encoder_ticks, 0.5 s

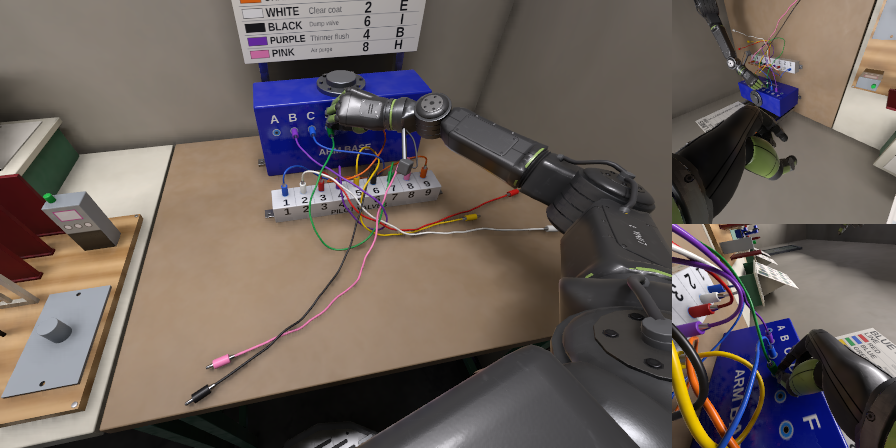R joints 57 59 -55 78 137 -29 -107, 650 -300 136, 79 16 -60, 20 85 49, 0, tips 15 43 122, 17 53 124, 7 43 71, -10 40 63, -21 39 57. L joints 133 11 -121 23 -33 89 52, 632 165 483, 81 2 -59, 38 75 54, 14, tips 15 -26 124, 15 -68 126, 6 -43 74, -10 -40 66, -21 -39 60. Torso joints 389. Base. Head -26 49. Camera 90 -35 505, 59 -29 -75, -44 -90 0
2693,2714,1419,2939,3606,1723,836,0,15,43,122,17,53,124,7,43,71,-10,40,63,-21,39,57,3560,2168,669,2307,1677,3065,2644,14,15,-26,124,15,-68,126,6,-43,74,-10,-40,66,-21,-39,60,389,0,0,2048,1753,2603

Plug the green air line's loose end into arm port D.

2693,2704,1419,2922,3603,1717,832,0,15,43,125,17,50,126,6,44,74,-10,40,66,-21,39,60,3555,2161,669,2290,1677,3071,2639,14,16,-25,124,15,-68,125,6,-43,74,-10,-40,66,-21,-39,60,389,0,0,2048,1755,2603
